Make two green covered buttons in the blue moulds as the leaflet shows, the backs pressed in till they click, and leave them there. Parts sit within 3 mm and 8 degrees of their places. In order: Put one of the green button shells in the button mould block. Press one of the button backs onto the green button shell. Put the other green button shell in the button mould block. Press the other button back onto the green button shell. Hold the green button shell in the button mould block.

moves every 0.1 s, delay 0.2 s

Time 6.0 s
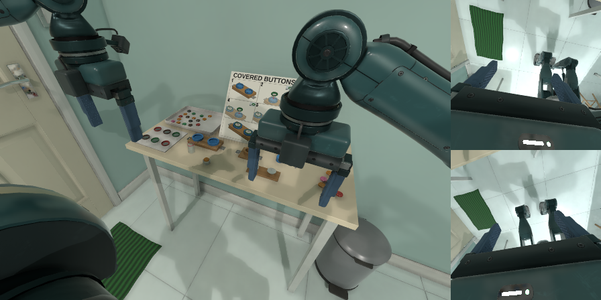C537 R527563304501600500588499453110e588539275 L446548330500600501588500453110e387509284

hold
B500501500
B501503500
B503506500
B505510500
B506514500
B507517501
B508519501
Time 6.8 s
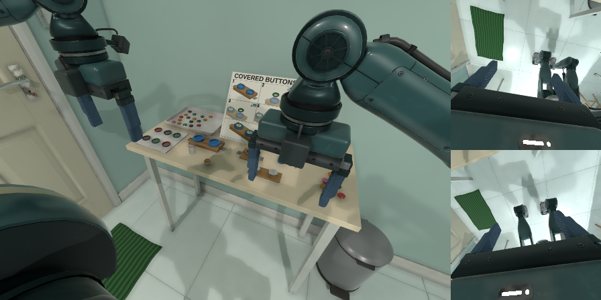C537 R527563304500600500588500453110e588540275 L446548330500600501588500453110e387509284

B509521501
B510524500
B511527500
B512530501
B514532501
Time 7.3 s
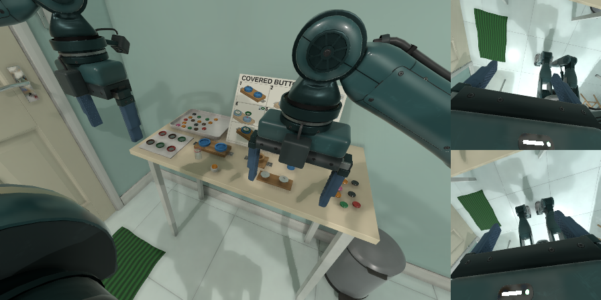C537 R527563304500600500588500453110e588540275 L446548330500600501588500453110e387509284

B514533501
B515535501
B515536501
B516537501
B516538501
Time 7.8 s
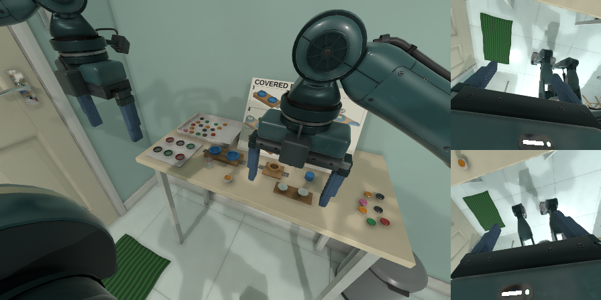C537 R527563304500600500588499453110e588539275 L446548330500600501588500453110e387509284

B517539501
B517540500
B516540500
B516539501
B516538501
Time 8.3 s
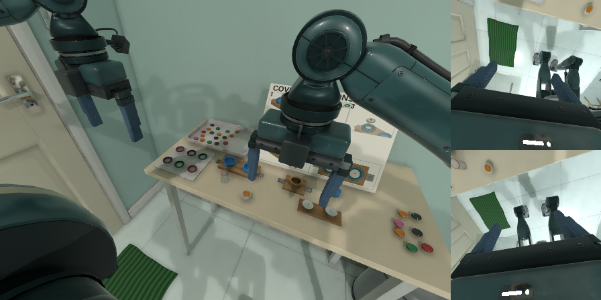C537 R527563304500600500588499453110e588539275 L446548330500600501588500453110e387509284

B516537501
B516537501
B515535501
B514533501
B513532501
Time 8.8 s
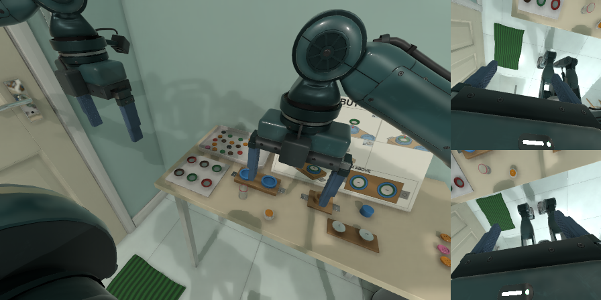C537 R527563304500600500588499453110e588539275 L446548330500600501588500453110e387509284

B513530501
B512528500
B510525500
B509522501
B508519501
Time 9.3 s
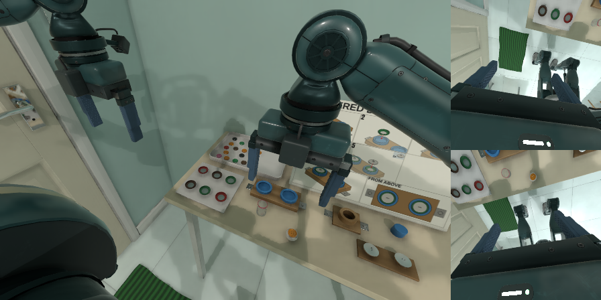C537 R528563304501600500588499453110e588539275 L446548330500600501588500453110e387509284

B507517500
B506514500
B505511500
B503507500
B502504500
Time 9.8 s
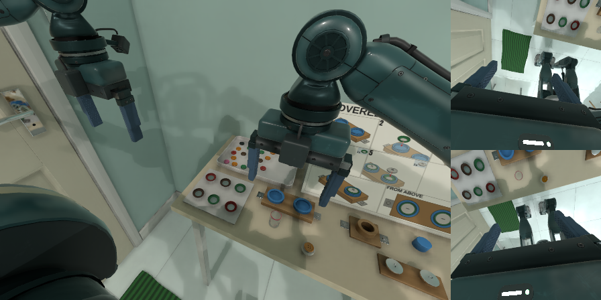C537 R527563304501600500588499453110e588539275 L446548330500600501588500453110e387509284

hold
hold
hold
hold
hold
hold
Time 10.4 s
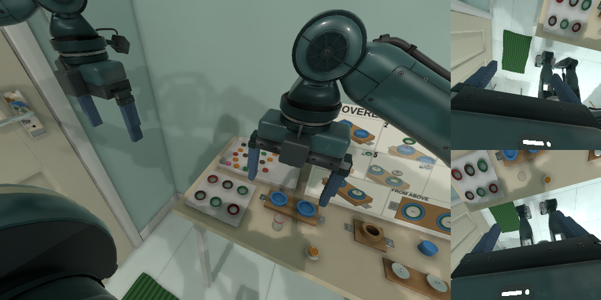C537 R527563304500600500588499453110e588540275 L446548330500600501588500453110e387509284

L499501501500499499500
L498504504500498498500
L498507508499497496500e496514505
L498511510499495495500e494520507
L497514513498494494500e494525509
L499518515498494493500e495530512
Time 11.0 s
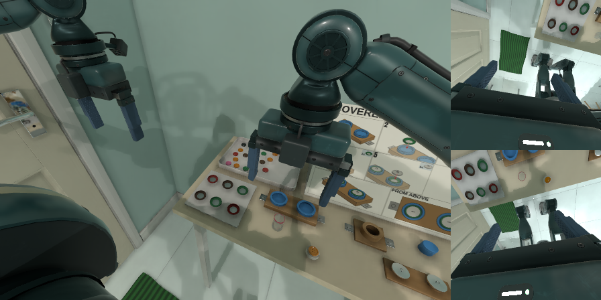C537 R527563304500600500588499453110e588539275 L445550332505600500590496457110e386512285

L502523517497493492500e496535514
L506527518496493492500e499539517
L511530519495494493500e504539521
L518532520495495494500
L525535519495496494500e515542528
